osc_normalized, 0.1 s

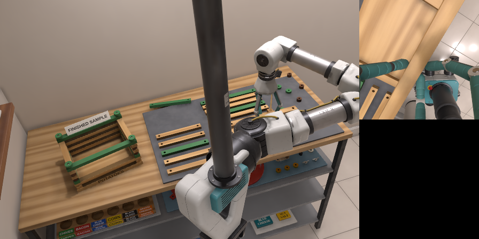R 165 -476 200, 1 -1 -100, -85 53 -1, 24, tips 0 -26 199, 15 9 198, -8 8 199. Base. Camera -364 437 1144, 56 -50 -66, -73 -68 -11

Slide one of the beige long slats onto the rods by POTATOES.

[0.001, 0.001, 0.003, 0.000, 0.000, 0.000, 0.90, 0.000, 0.000, 0.000, 0.000, 0.000, 0.000, 0.000, 0.000, 0.000, 0.000, 0.000, 0.000]
